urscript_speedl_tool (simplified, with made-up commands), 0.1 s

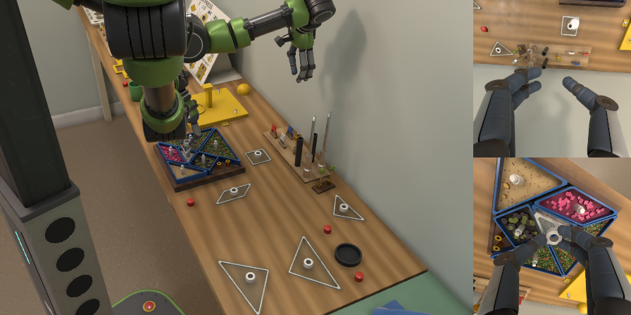R -156 876 1191, -1 100 3, -82 -3 58, 14, tips 0 -15 145, 12 16 146, -12 15 146. L 184 642 1208, 1 100 -4, -38 4 93, 31, tips 0 24 145, 12 -24 147, -12 -23 146. Base. Camera 1774, 0 62 78, 100 0 0

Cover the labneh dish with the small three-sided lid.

right: speedl(in_tool([0.001, 0.000, 0.016, 0.02, 0.04, -0.05]), a=5)
right: rq_move(255)
right: set_thumb([0.000, 0.000, 0.000])
right: set_index([0.000, 0.000, 0.000])
right: set_middle([0.000, 0.000, 0.000])
left: speedl(in_tool([0.000, 0.000, 0.000, 0.00, 0.00, 0.00]), a=5)
left: rq_move(191)
left: set_thumb([0.000, 0.000, 0.000])
left: set_index([0.000, 0.000, 0.000])
left: set_middle([0.000, 0.000, 0.000])
set_base([0.000, 0.000, 0.00])
